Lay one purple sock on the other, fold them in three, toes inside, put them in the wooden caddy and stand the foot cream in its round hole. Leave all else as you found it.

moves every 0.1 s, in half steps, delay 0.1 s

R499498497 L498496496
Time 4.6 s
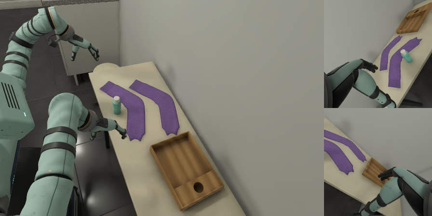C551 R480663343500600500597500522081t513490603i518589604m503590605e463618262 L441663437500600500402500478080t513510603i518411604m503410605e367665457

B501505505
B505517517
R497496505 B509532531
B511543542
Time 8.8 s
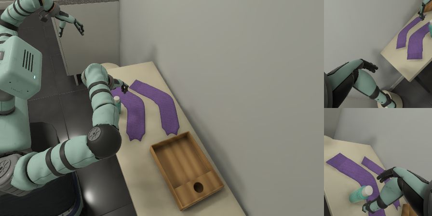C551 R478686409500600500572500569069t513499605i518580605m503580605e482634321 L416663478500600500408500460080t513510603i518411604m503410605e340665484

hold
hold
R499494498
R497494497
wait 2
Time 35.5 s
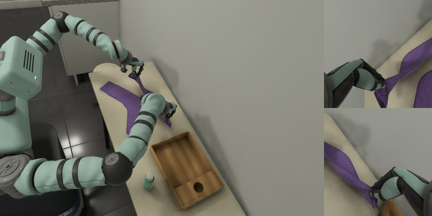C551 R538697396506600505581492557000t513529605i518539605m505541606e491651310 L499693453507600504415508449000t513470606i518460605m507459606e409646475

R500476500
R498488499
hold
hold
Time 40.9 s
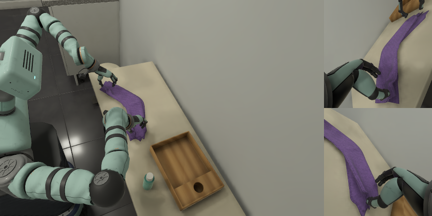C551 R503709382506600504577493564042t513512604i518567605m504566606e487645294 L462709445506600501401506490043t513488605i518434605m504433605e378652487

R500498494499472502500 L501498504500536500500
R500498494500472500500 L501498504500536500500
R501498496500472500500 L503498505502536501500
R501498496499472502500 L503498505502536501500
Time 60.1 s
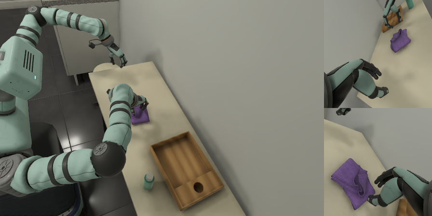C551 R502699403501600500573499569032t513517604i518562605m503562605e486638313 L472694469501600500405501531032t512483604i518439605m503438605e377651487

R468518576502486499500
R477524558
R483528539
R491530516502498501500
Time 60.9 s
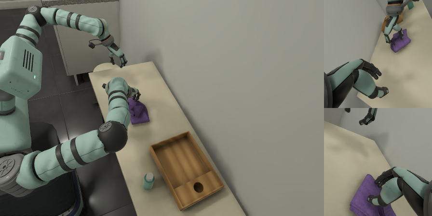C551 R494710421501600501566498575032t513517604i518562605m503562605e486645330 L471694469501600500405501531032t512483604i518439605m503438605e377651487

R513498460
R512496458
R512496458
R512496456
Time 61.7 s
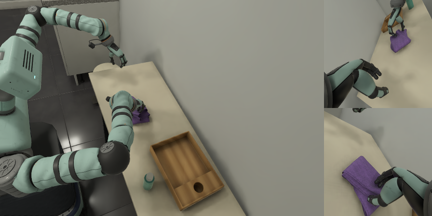C551 R501710403501600502566498575032t513517604i518562605m503562605e489644313 L471694469501600500405501531032t512483604i518439605m503438605e377651487

R510478463
R508462471
R506450477
R502454484
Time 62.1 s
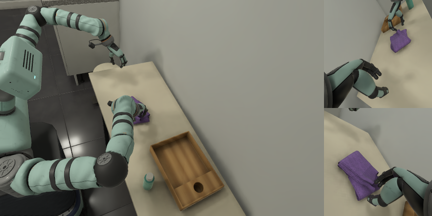C551 R504705396501600502566498576032t513517604i518562605m503562605e488642305 L471694469501600500405501531032t512483604i518439605m503438605e377651487

R501466490
R499482496
hold
hold
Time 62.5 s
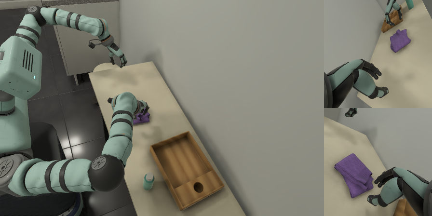C551 R505699393501600501566498575032t513517604i518562605m503562605e486639302 L471694469501600500405501531032t512483604i518439605m503438605e377651487

hold
R495500509500506500500t500494500i500506500m500505500 L499496498
R493502525501512498500t500489500i500511500m500511500
R489508545501520498500t500488500i500512500m501512500
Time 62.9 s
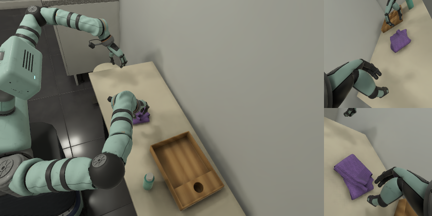C551 R504699395501600501568498573038t512514604i518565605m503565605e486639303 L472694468501600500405501531032t512483604i518439605m503438605e377651487

R483514560502528499500
R483524560502526499500
R486532550501520498500m500501500
R491540533
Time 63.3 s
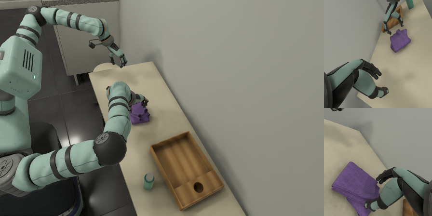C551 R501704408502600501580498560057t512505604i518575605m504575605e486639318 L471694469501600500405501531032t512483604i518439605m503438605e377651487

R493544519
R495540509
R497532503
R498520499
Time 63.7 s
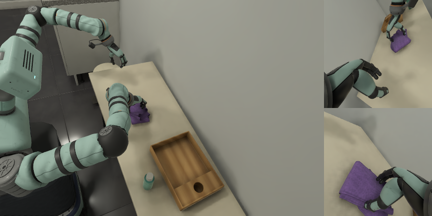C551 R500713412502600501582497558058t512504604i518575605m504575605e486644327 L472694469501600500405501531032t512483604i518439605m503438605e377651487

R498512499500502500500
hold
R499506498
hold
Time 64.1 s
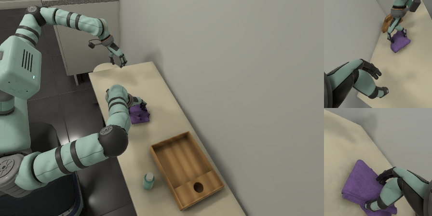C551 R500715413503600502582496557058t512504604i518575605m503575605e486645328 L471694469501600500405501531032t512483604i518439605m503438605e377651487

hold
Rt500504500i500497500m500497500
R499504498t500506500i500495500m500495500
R499502498
Rt500505500i500495500m500495501
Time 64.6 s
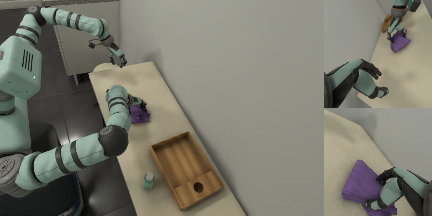C551 R500715413503600502582496557053t512507604i517572605m503573604e486645328 L471694469501600500405501531032t512483604i518439605m503438605e377651487

Rt500505500i500495500m500495501
Rt500505500i500495500
Ri500495500m500495500
Rt500504500i500495500m500495500
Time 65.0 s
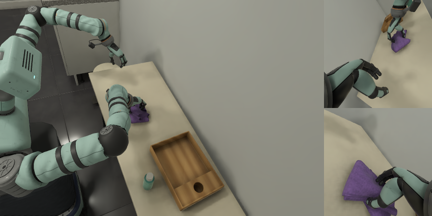C551 R500715413503600502582496557044t512512604i517569605m503569605e486645328 L471694469501600500405501531032t512483604i518439605m503438605e377651487

Rt500504500i500495500
Ri500495500m500495500
Rt500504500i500495500
Rt500504500i500495500m500496500
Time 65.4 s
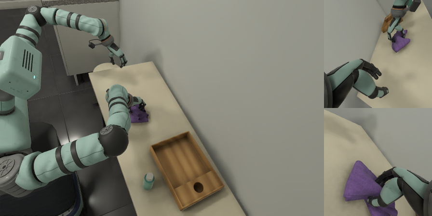C551 R500715413503600502582496557038t512515604i517565605m503565605e486645328 L471694469501600500405501531032t512483604i518439605m503438605e377651487

Rt500504500i500495500m500496501
Rt500504500i500495500m500496501
Rt500504500i500494500m500496501
Rt500505500i500494500m500495500
Rt500505500i500494500m500495500
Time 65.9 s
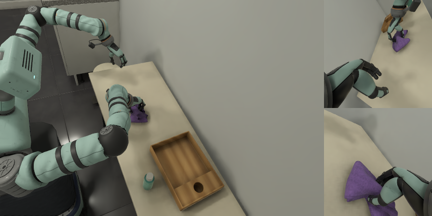C551 R500715413503600502582496557031t512517605i517561606m503561605e486645328 L471694469501600500405501531032t512483604i518439605m503438605e377651487

Rt500505500i500493500m500495500
Rt500506499i500492499m500495500
Rt501507499i500491499m500495500
Ri500496499m500495500
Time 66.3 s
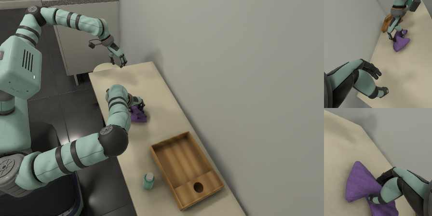C551 R500715413503600502582496557024t512520605i517557606m503556605e486645328 L471694469501600500405501531032t512483604i518439605m503438605e377651487

Rt501501499m500495500
Rt501501500i500498499m501497500
Rt501507499i500493499m501499500
Rt501513498i500491498m500498499
Rt501516496i500489497m500497499
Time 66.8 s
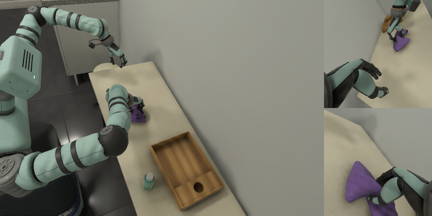C551 R500715413503600502582497557022t512519605i518555606m504553605e486645328 L471694469501600500405501531032t512483604i518439605m503438605e377651487

Ri500489497
Rt502513496m500497499
Rt502512497i499490497
hold
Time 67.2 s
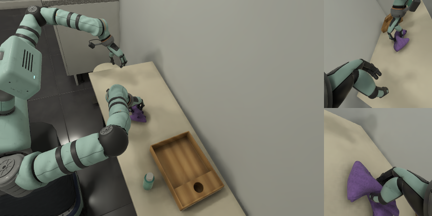C551 R500715413503600502582497557017t512524604i518553606m503553605e486645328 L471694469501600500405501531032t512483604i518439605m503438605e377651487

hold
Rm500497499
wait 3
R497498495
R497488495
R499474496
R499458496t502512497
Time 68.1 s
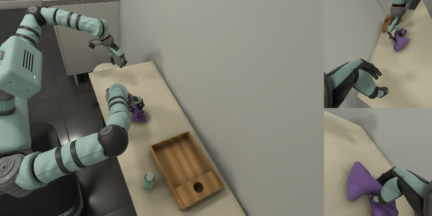C551 R500713413503600501582497557015t512524604i518551605m503553604e486645328 L472694469501600500405501531032t512483604i518439605m503438605e377651487

R499442498m500496499
R499434498
R499432498
R499436498t502512497i500491497
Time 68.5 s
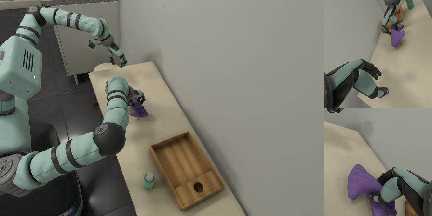C551 R500701412502600501582497557015t512524604i518551605m503552605e484639326 L471694469501600500405501531032t512483604i518439605m503438605e377651487

R499450498
R499466498
R499482498i499491497
hold
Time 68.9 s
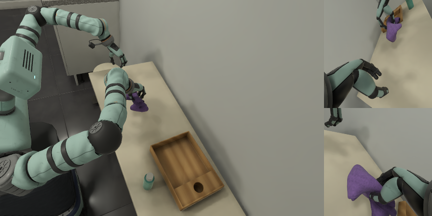C551 R500692413502600501582497557015t512524604i518551605m503552605e482634324 L471694469501600500405501531032t512483604i518439605m503438605e377651487

hold
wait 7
R508496486
R521496471502502501500
R538496453
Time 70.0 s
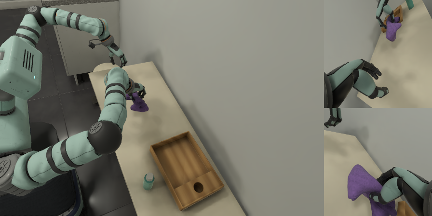C551 R501692412503600501582497557015t512524604i518551605m503552605e482634323 L471694469501600500405501531032t512483604i518439605m503438605e377651487

R551494437500504500500
R560494427500506500500
R563496424500506500500
R563496424
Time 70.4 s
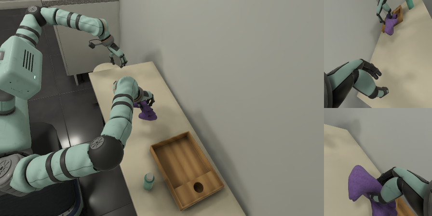C551 R512691400502600502584497555015t512524604i518551605m503552605e484636311 L472694469501600500405501531032t512483604i518439605m503438605e377651487

R563494424500504500500
R563494424500506500500
R563494424498506499500
R563496422498506499500
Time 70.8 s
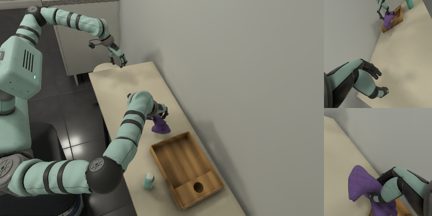C551 R527691384502600502586497552015t512524604i518551605m503552605e485639298 L472694469501600500405501531032t512483604i518439605m503438605e377651487

R563496422501506498500
R563494424501506498500
R562494426500506500500
R559500429500506500500
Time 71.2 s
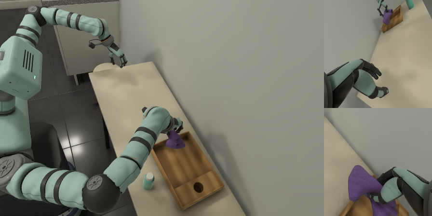C551 R542690367502600502588497548015t512524604i518551605m503552605e485642289 L472694469501600500405501531032t512483604i518439605m503438605e377651487

R554510434
R545528444e508522494
R533546457501502498500e507522496
R519554470
